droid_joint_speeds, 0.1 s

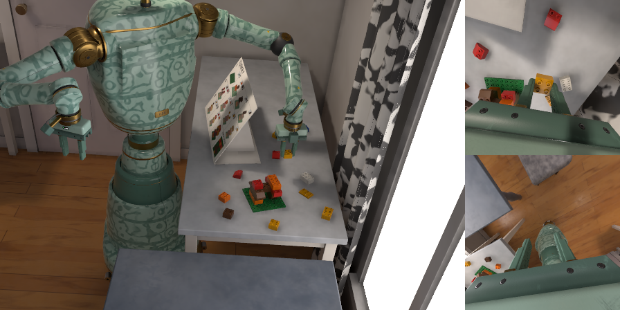R joints -9 77 22 133 133 -131 -41, 303 -399 310, 0 0 -100, -81 -59 0, 45. L joints 73 56 -93 88 100 -80 28, 471 360 116, 0 1 -100, 48 88 0, 30. Torso joints 376. Base. Camera 1537 -829 1265, -61 52 -60, 61 79 7

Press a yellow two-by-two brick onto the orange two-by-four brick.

[0.02, 0.02, -0.02, -0.01, 0.00, 0.02, -0.01, 0.59, 0.22, -0.52, -0.15, -0.01, 0.06, -0.20, 0.82, 0.81, -0.003, 0.000, 0.000, 0.00]
